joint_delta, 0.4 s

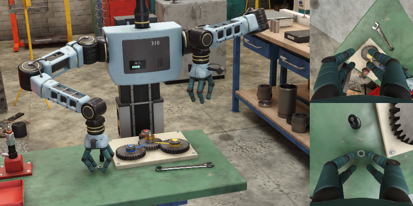R joints 76 61 -95 108 -102 76 159, 440 -259 21, -1 0 -100, 35 94 0, 25, tips 18 -21 131, 19 21 131, -19 21 131, -19 -21 131. L joints 120 44 -107 116 -69 86 20, 405 138 226, 0 0 -100, 68 -73 0, 29, tips 18 23 131, 19 -23 131, -19 -23 131, -19 23 131. Torso joints 714. Base. Camera 1954 -373 796, -92 20 -34, 23 97 -4

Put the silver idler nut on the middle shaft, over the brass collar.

R504495476490495476503500t500500500i500501500m500500500r500500500 L499499499498499499499499i500500500m500501500r500499500 B500500500
